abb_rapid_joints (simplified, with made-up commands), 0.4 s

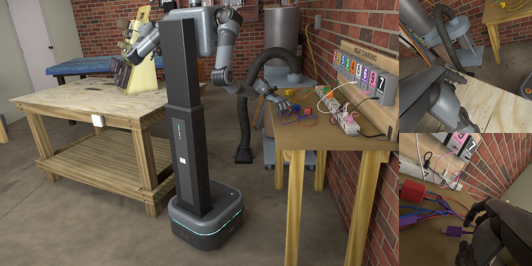R joints -35 12 -10 102 -46 -93 125, 206 -459 877, -6 -37 -93, -34 -87 36, 14, tips 17 25 108, 26 68 109, 6 44 75, -13 40 67. L joints -44 31 63 132 87 -101 -34, 181 521 1141, -21 -4 -98, -92 34 18, 71, tips 17 13 122, 29 -104 124, 6 -44 75, -13 -40 67. Torso joints 838. Base. Camera -1186 -1136 1438, 66 64 -39, 67 -74 -8
T_ROB_R: MoveAbsJ [-35.4,11.7,-10.3,102.5,-46.3,-93.2,125.1], v10, fine, tool0;
T_ROB_R: g_MoveTo 14.5;
T_ROB_R: Set_thumb [17.3,24.9,107.9];
T_ROB_R: Set_index [25.9,68.1,109.2];
T_ROB_R: Set_middle [5.6,43.8,74.7];
T_ROB_R: Set_ring [-13.1,40.4,66.6];
T_ROB_L: MoveAbsJ [-43.7,31.0,63.3,132.0,87.0,-101.4,-33.8], v10, fine, tool0;
T_ROB_L: g_MoveTo 70.5;
T_ROB_L: Set_thumb [16.6,13.1,121.7];
T_ROB_L: Set_index [28.8,-103.9,124.2];
T_ROB_L: Set_middle [5.6,-43.9,74.7];
T_ROB_L: Set_ring [-13.1,-40.2,66.7];
Set_torso [838.1];
Set_base [0.0,0.0,0.0];

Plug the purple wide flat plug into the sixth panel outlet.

T_ROB_R: g_MoveTo 8.5;
T_ROB_R: Set_thumb [17.3,29.9,108.0];
T_ROB_R: Set_index [25.9,63.1,109.2];
T_ROB_R: Set_middle [5.6,43.2,74.9];
T_ROB_R: Set_ring [-13.1,39.7,66.8];
T_ROB_L: Set_thumb [16.7,12.9,122.2];
T_ROB_L: Set_index [28.8,-105.8,124.2];
T_ROB_L: Set_middle [5.6,-43.4,74.8];
T_ROB_L: Set_ring [-13.1,-40.2,66.8];
